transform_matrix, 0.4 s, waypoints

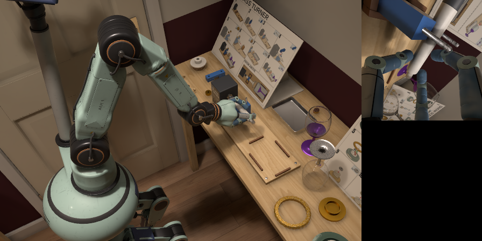R 497 -56 96, 82 4 -58, 58 0 82, 34, tips 0 -24 147, 22 13 146, -22 13 147. Base. Camera 30 -799 1101, 19 63 -75, 90 -42 -13
matrix: -0.026 0.577 0.816 0.497 0.999 -0.005 0.036 -0.056 0.024 0.816 -0.577 0.096; gripper: 0.034; thumb: 0.000 -0.024 0.147; index: 0.022 0.013 0.146; middle: -0.022 0.013 0.147
base: 0.000 0.000 0.000

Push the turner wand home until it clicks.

matrix: -0.026 0.577 0.816 0.497 0.999 -0.005 0.036 -0.056 0.024 0.817 -0.577 0.096; gripper: 0.025; thumb: 0.000 -0.026 0.147; index: 0.015 0.009 0.146; middle: -0.015 0.009 0.147
